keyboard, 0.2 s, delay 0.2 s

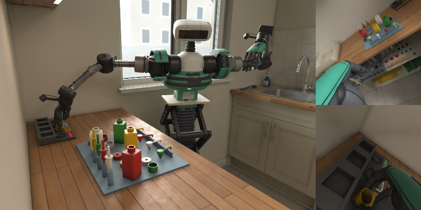R -519 399 1058, -9 99 -6, -57 0 82, 29, tips 16 25 124, 24 69 125, 7 69 125, -10 43 56, -22 42 51. L 492 101 1144, 0 100 0, 75 0 66, 96, tips 15 12 123, 21 -106 124, 4 -106 125, -13 -107 122, -28 -104 102. Base. Camera 438, 0 26 97, 100 0 0

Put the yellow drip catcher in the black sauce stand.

R> r1 l1 x15
